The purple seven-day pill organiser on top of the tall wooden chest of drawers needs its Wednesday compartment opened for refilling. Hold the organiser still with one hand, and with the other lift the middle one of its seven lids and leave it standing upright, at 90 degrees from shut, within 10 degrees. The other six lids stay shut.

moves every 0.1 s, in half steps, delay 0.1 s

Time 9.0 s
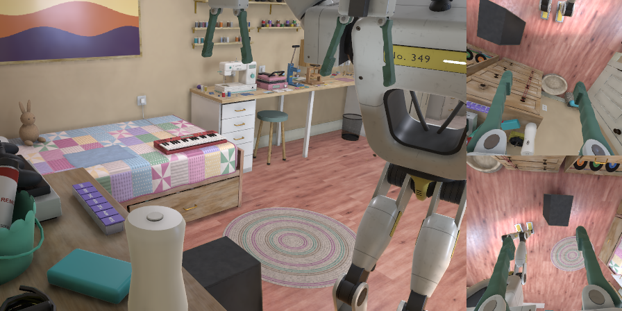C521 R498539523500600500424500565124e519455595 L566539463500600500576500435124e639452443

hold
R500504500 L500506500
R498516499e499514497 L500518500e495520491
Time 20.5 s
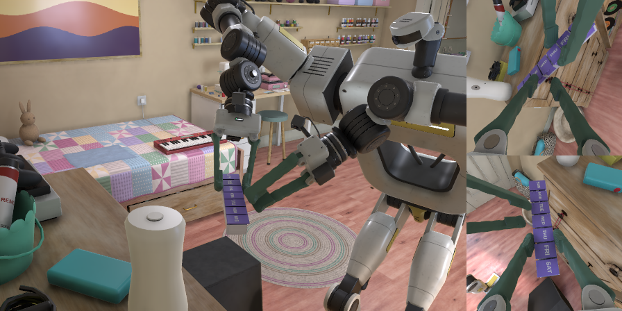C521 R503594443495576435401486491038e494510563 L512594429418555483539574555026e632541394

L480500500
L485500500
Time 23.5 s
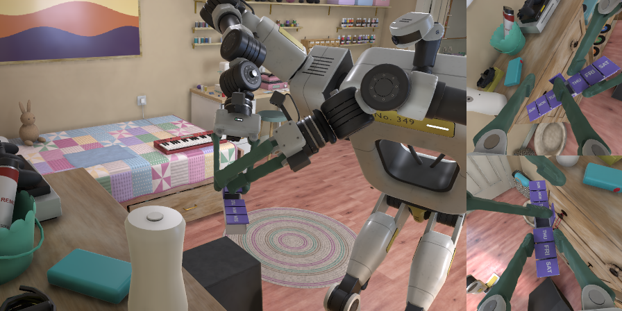C521 R503594443495576435401486492038e493510563 L499584428417555498537558572038e630544395

L508498501
L519496501
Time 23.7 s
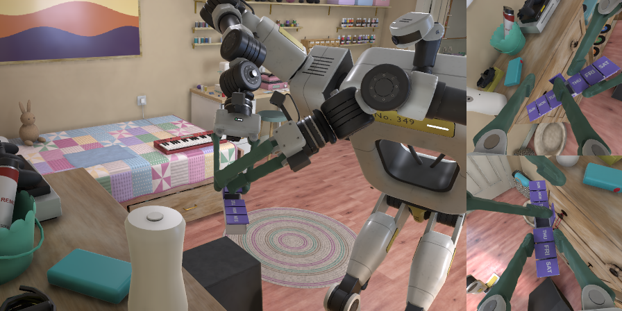C521 R503594443495576435401486492038e493510563 L499583428417555498537558572038e630544394

L528494501
R497500501 L532492502
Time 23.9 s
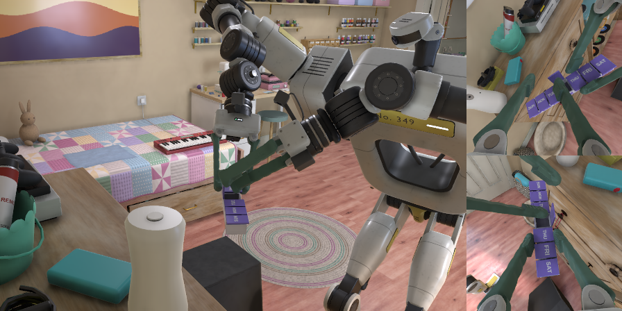C521 R503594443495576435401486492038e493510563 L502583428417555498537558572038e631543394

R481504509500494500500 L540486504
R460508522500488500500 L547480502500500500540
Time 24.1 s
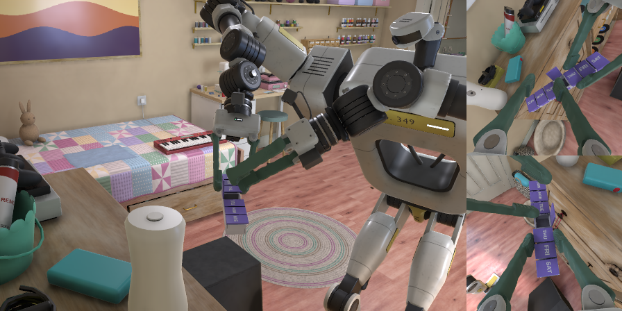C521 R503594443495576435401486491038e493510564 L506582428417555498537558572038e634543392

R437510532500484500500 L550476506500500500540e536474487
R419508538500480500500 L552472505499500497540
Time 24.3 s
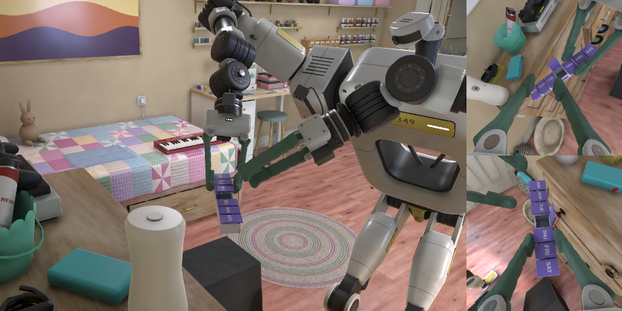C521 R497596446499576435402486485038e492513567 L511579428416555498537558572038e638542390

R406504537498476499500 L553466503501500498540
R400500532497476501500 L551466502500500500536
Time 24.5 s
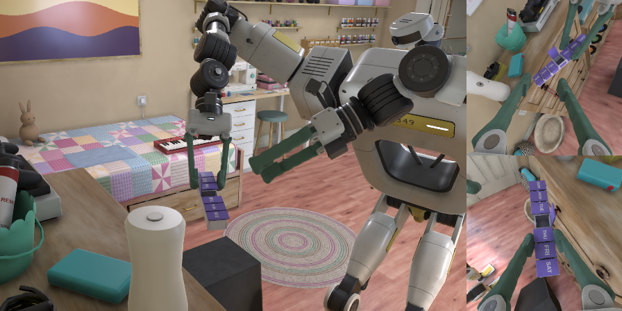C521 R488596450505576435404487477038e490517573 L517576429417555498537558572061e642538389

R399498525499476502500 L549468503
R398498520501476503500 L544468503
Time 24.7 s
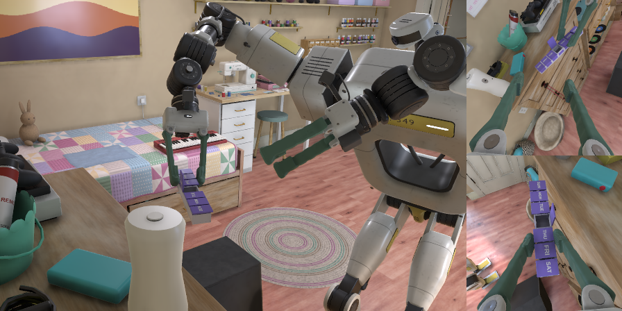C521 R477596454511575435406486468038e488521577 L523572429416555498537559572089e646536388

R397496517501476503500 L536474502
R399496512499476502500 L528478501
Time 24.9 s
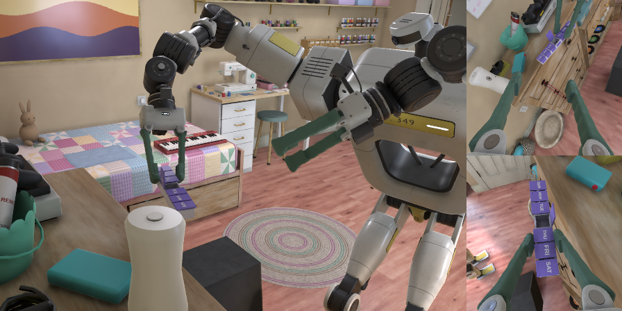C521 R466596456517576437410486459038e487522575 L527569429416555498537559572090e650533387

R406498506500478500500 L520484500
R413502500500482500500 L513490501
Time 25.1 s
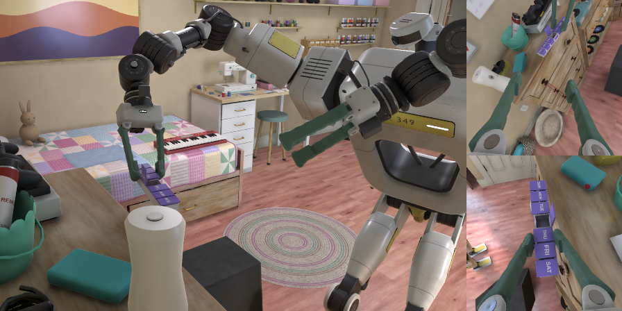C521 R455596458523576439414486450038e486523570 L530566429416555498537559572090e652532386

R416504497499484502500 L508494501
R422510495499490502500
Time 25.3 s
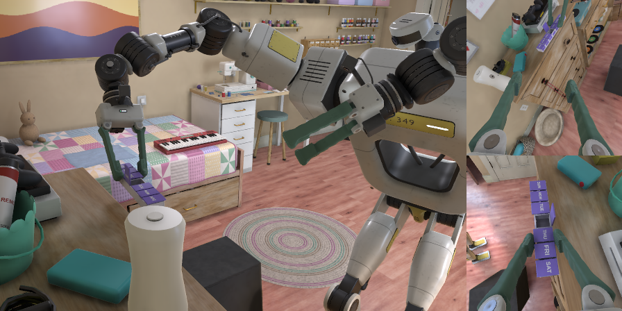C521 R446596458528576441418487444038e485525561 L531566430417555498537559572090e654531386

R425514492499496502500
R433522489 L500500500
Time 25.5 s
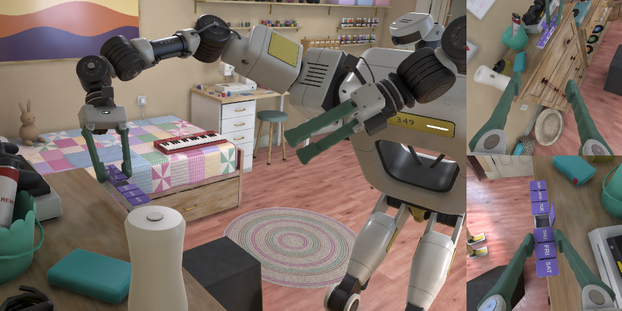C521 R437597457530576442420486441038e484529553 L532566429417555498537559572090e654531386

R443528487e493568439
R460530487e496562453
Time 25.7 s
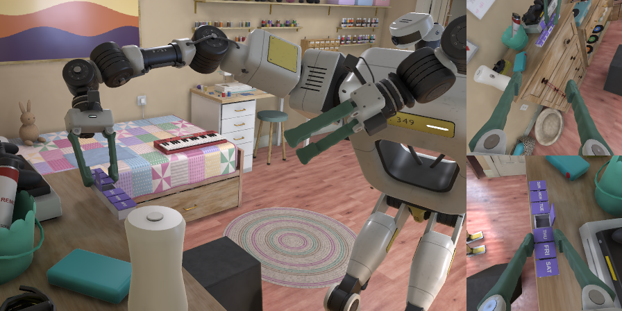C521 R430600456530576442421486441038e484536545 L532566430417555498537559572090e654531386

R476528490e499550467
R488520493e498530484 Le501494498
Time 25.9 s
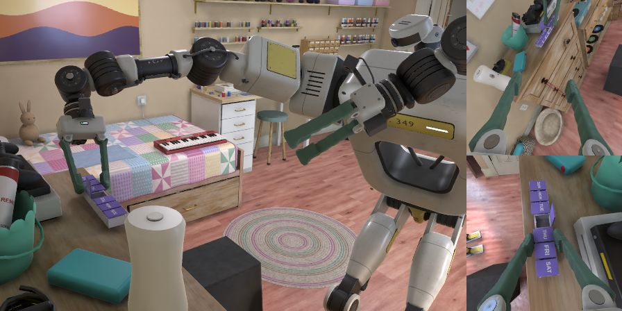C521 R427604455530576442420486441038e483543539 L532566429417555498537558572090e654531386

R496516498e498514495
R498508499e497504501
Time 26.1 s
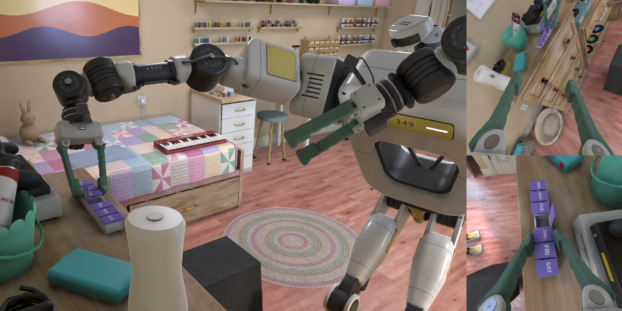C521 R426605454529576442420486441038e483547536 L532565429417555498537559572090e654531386

R502512501e497506501
Re500500500
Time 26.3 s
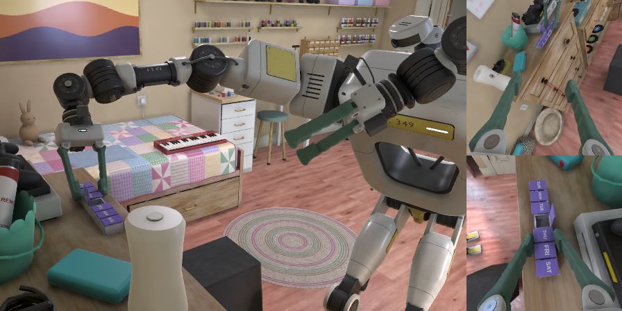C521 R426607454529576442420485441038e483548536 L532565430417555498537559572090e654531386

Re500502500
Re500500500 Le500494500
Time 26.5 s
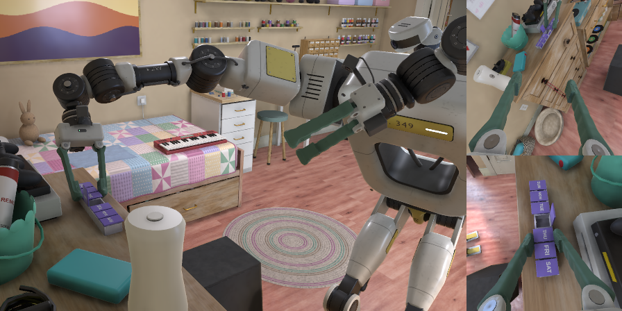C521 R426607454529576441420485442038e483548536 L532566429417555498537558572090e654531386

Re500500500
R500500500500498500500e498500504
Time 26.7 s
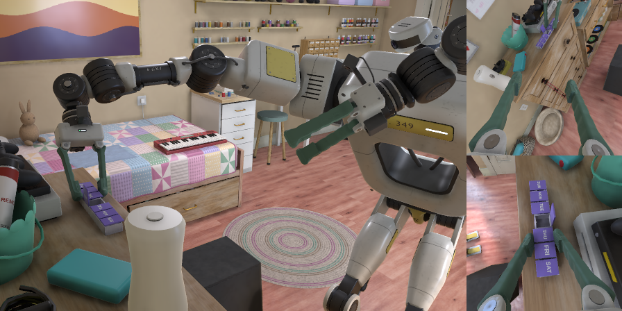C521 R426607454529576442420485441038e483548536 L532565430417555498537559572090e654531387

hold
R498500499
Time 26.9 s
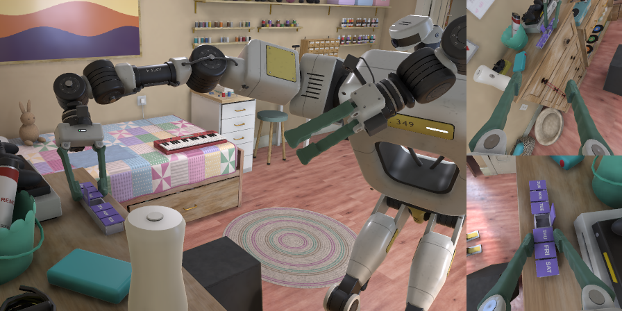C521 R426607454530576442421486441038e483548537 L532565429416555498537559572090e654531387

hold
hold
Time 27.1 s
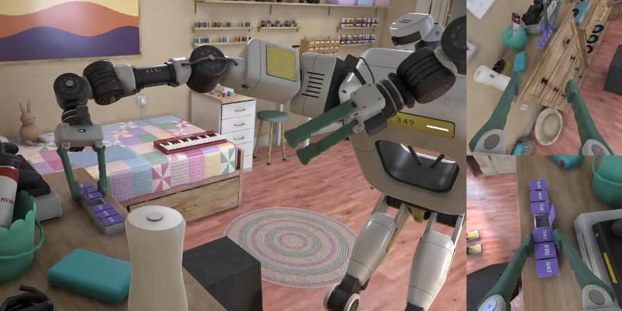C521 R426607454530576442421486441038e483548536 L532566430417555498537558572090e654530386

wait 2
R500500500500500500521
hold
